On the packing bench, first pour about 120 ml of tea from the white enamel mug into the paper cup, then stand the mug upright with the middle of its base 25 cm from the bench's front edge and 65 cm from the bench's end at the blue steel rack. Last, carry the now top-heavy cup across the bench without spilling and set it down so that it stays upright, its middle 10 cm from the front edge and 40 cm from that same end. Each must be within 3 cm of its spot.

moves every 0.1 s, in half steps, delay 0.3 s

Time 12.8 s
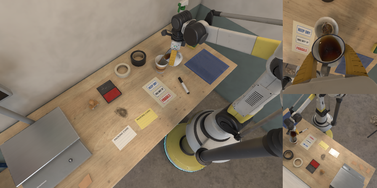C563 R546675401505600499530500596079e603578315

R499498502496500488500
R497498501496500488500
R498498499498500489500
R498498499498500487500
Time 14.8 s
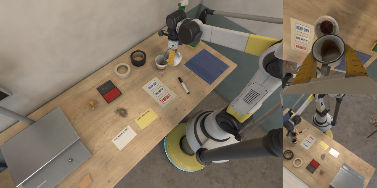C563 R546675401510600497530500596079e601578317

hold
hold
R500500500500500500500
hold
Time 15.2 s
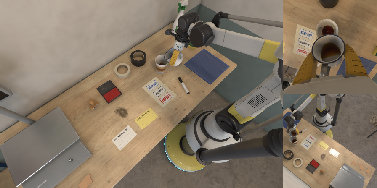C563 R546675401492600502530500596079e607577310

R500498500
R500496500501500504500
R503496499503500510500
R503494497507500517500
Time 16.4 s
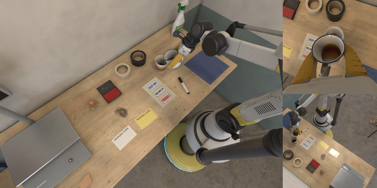C563 R541673394463592511527499596079e615577295

R427496422504488531500
R428500420503488528500
R429504423504490527500
R429512425503490522500
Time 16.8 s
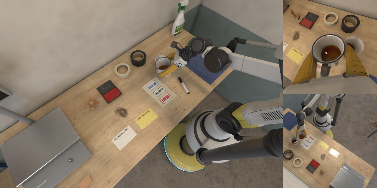C563 R526672377442581513520499598079e623579287

R430520427500488517500
R429528429498488512500
R429532429499488508500
R427536428500488506500
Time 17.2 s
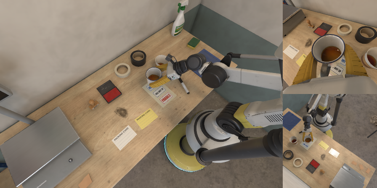C563 R511673360427568511513499599079e628580288

R430538432499490504500
R430540432499490504500
R435540436499490502500
R440540441497490501500
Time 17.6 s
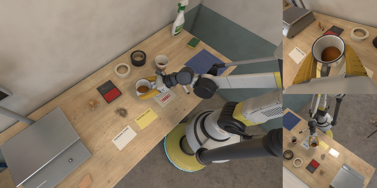C563 R496680345422562505506499600079e619577299

R446542448498490499500
R452544454
R461544461498494499500
R473542474
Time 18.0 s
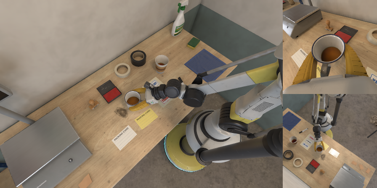C563 R481689331420560500499500600079e601577308

R484540486501496498500
R494530494501498498500
R499520497
R503512499
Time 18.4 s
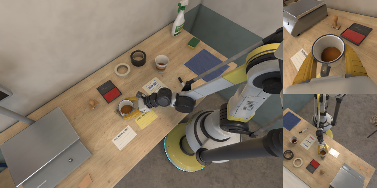C563 R473698323420560496496500600079e584581311

R500508500
R500502500
hold
hold
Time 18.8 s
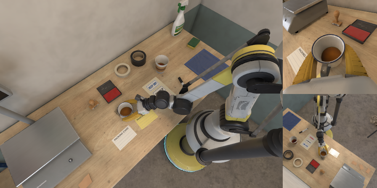C563 R472704322420560496495500600079e577583312

R500502500501500498529
hold
hold
hold
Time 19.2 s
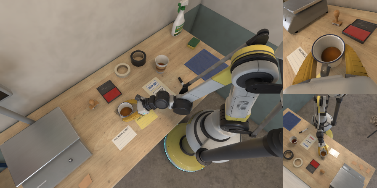C563 R472704322420560496495500600079e576583313

hold
hold
hold
hold
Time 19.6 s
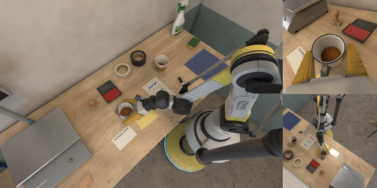C563 R472704322421561496495500600111e576583312

R506494500
R515488501
R529480502
R541470504
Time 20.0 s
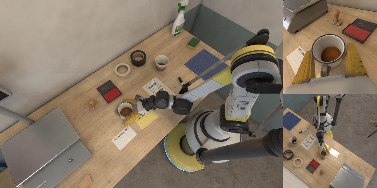C563 R472704322421561496495500600111e577583312

R554456504
R566444506
R573444515501504503500
R573448527501510503500
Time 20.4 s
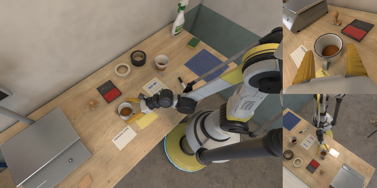C563 R478700323421561496495500600111e585580311

R570456543499514502500
R573462559499520502500
R570474573502524501500
R569480583502528501500
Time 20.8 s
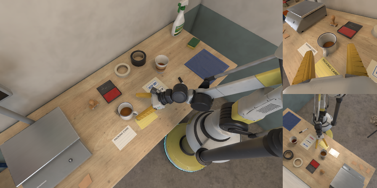C563 R493688326421561498498500600111e614577303

R568484585502530501500
R571484588502532501500
R569488587502530501500
R568494585500530500500
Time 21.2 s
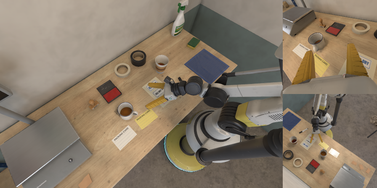C563 R508681341421561510513500599111e633581291

R568500587501530498500
R568504585503530499500
R564508583503530499500
R564510579501530498500
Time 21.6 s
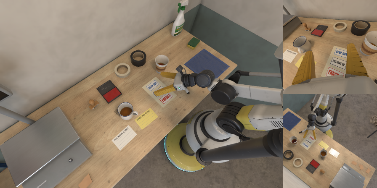C563 R523679359425560526534501594111e637585277

R563512575501528498500
R558512571501524498500
R546510558501520498500
R536508544501516498500
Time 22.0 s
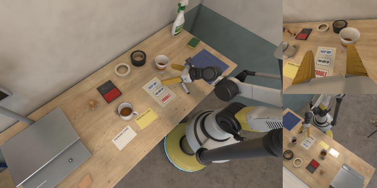C563 R537680377432560541552501585111e630584274

R523504527501512498500
R512504515
hold
R501500503
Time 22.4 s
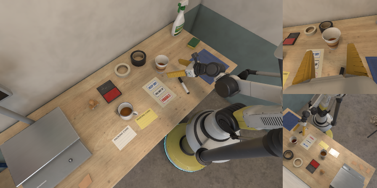C563 R547682389438560550564501577111e622581278

hold
hold
R494506506
R485514512
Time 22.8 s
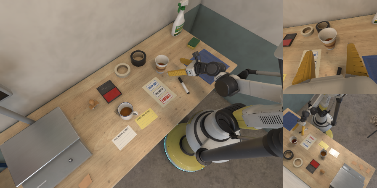C563 R549683391440561552565500576111e621581279

R475524523
R466532531
R457542540500500500500
R452548543
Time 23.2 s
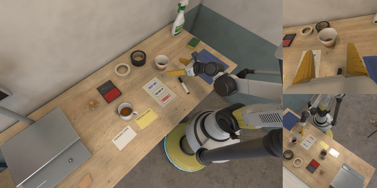C563 R547684392440561552566500575111e620580283

R452548543
R455544539
R464536530
R473528524
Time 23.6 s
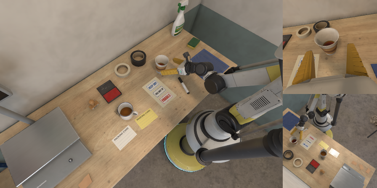C563 R538693400440560553566500575111e608577309

R484516516
R490508509
R495504502
hold
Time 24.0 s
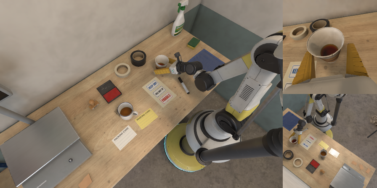C563 R530701407440560553566500575111e597580327

hold
hold
R500500500500500500460
R500500500500500500460
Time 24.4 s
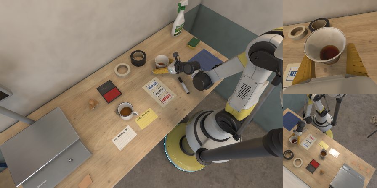C563 R529702408440560552566500575111e595581329

R500500500500500500460
hold
R500500500500500500467
hold
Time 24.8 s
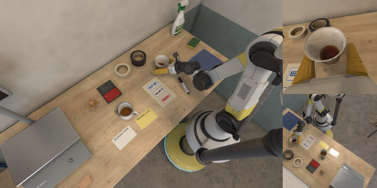C563 R529702408440560552566500575111e595581329

hold
hold
R500496500
R500488500
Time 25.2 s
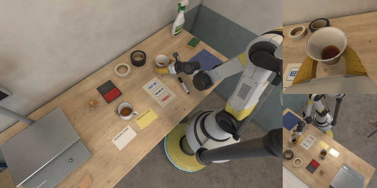C563 R529702408440560552566500575064e595581329

R500476500
R500464500
R501454498
R501448498
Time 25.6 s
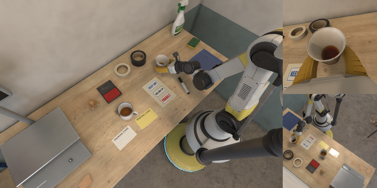C563 R529701408440560552566500575064e596581327

R501456498
R500468500
R499482502
R500492500
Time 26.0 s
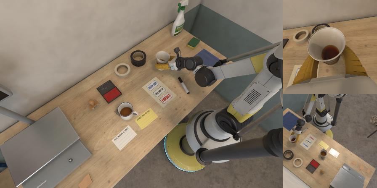C563 R529692408440561552566500575064e603578316

hold
hold
R498496495
R493490489500498500500
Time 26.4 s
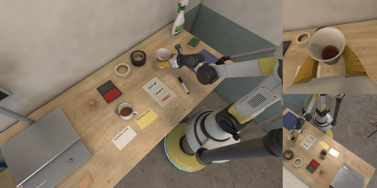C563 R529687408440561552566500575064e607577310

R487482476500494500500
R483478464500492500500
R476472452502488501500
R471466442502486501500
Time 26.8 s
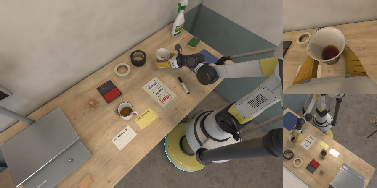C563 R528686407440561552565500576064e607577309

R465466431499484502500
R458470420499482502500
R455478415500480500500
R456486413500478500500
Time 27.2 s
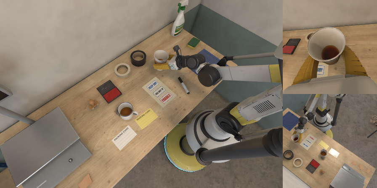C563 R523680397436561547559499581064e614577299

R452492407499476502500
R452496407499478502500
R452498407499478502500
R452500405499476502500
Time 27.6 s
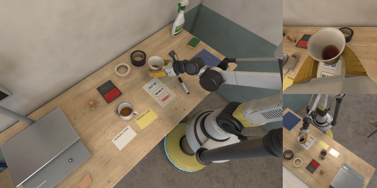C563 R514675379430561538547499588064e624579291

R452502405499476502500
R450502405497476501500
R451500403497476501500
R450500405498476499500
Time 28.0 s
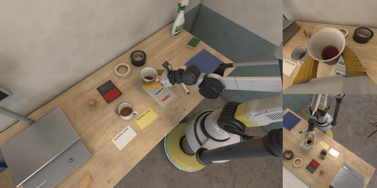C563 R503675358425561527533499595064e629579292

R450500405500476500500
R451500403499476502500
R451500403497476501500
R451500403498476499500
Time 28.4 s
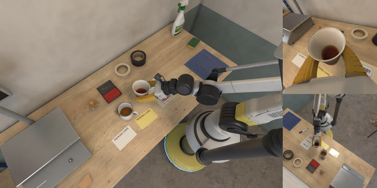C563 R493675337422561514517499599064e629579298

R450502405498476499500
R451502403497476501500
R451500403497476501500
R452500405498476499500
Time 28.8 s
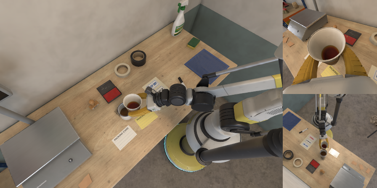C563 R483675317420561501501499600064e623578302

R453504408498478499500
R453506408500478500500
R455512409500478500500
R457520415498478499500
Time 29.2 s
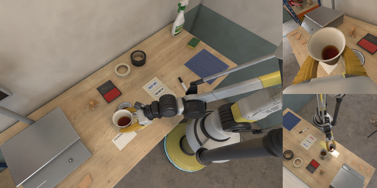C563 R472675296421561488484499599064e612577304

R460528421497480501500
R463534428497482501500
R468542432500484500500
R468546438500484500500
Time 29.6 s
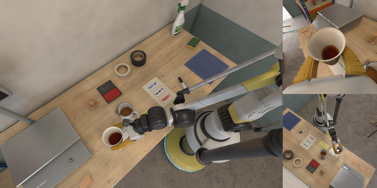C563 R463677276424561476469499595064e598578303

R472548446500486500500
R477546456499490497500
R484544467499492497500
R489542475500494500500
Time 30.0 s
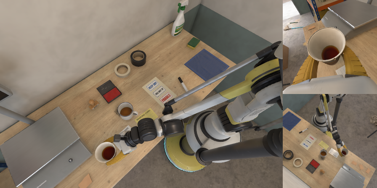C563 R456686261427560467458499591064e582581299

R494538485500496500500
R498530495
R498524499
R500518500
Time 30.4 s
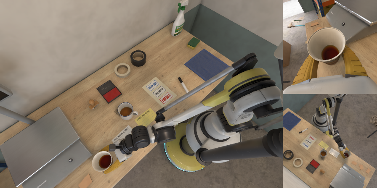C563 R452696253430560462452500588064e570586295

R502512501
hold
R500502500
hold
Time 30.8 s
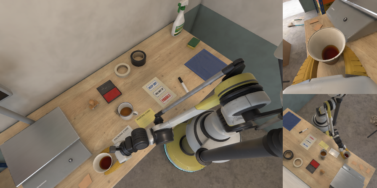C563 R451702252430560462452500588064e565589293

hold
R500502500500500500540
R500502500500500500540
R500502500500500500540
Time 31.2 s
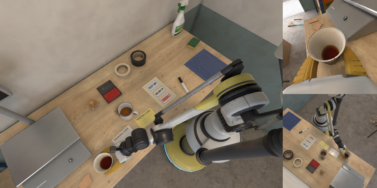C563 R451702252430560462452500588064e565589293

R500500500500500500540
R498500499500500500540
R500500500500500500520
R500500500
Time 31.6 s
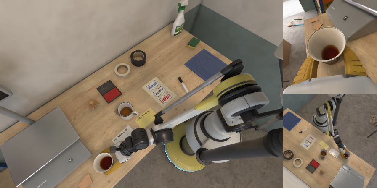C563 R451703252430560462452500588069e565589293

hold
R504496501
R509492505
R520482511
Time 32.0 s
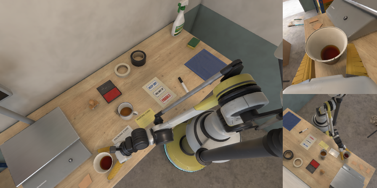C563 R451703252430560462452500588111e564589293

R532472517
R545462524
R552454528
R557444532
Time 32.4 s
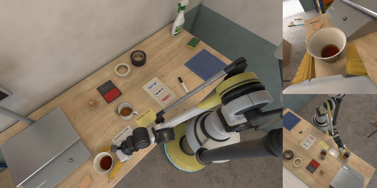C563 R453701253430560462452500588111e567588294

R557438532
R552438526
R545444524
R536456519
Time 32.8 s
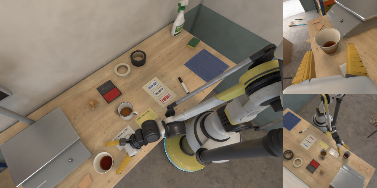C563 R464690259430561462452500588111e584581299

R521472512
R507486504
hold
hold
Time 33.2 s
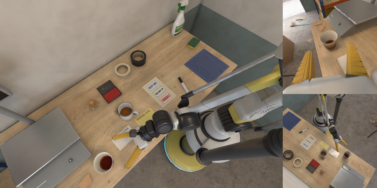C563 R475678265430561462452500588111e604577303

R500500500
hold
hold
hold
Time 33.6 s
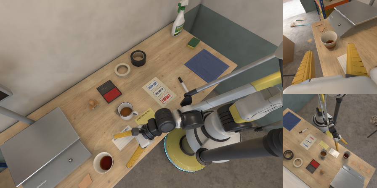C563 R476676265430560462452500588111e607577304

hold
hold
hold
hold
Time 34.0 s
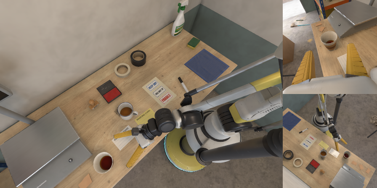C563 R476676265430560462452500588111e607577304

hold
hold
hold
hold
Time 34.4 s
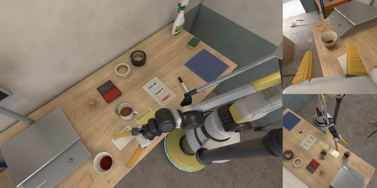C563 R476676265430560462452500588111e607577304

hold
hold
hold
hold
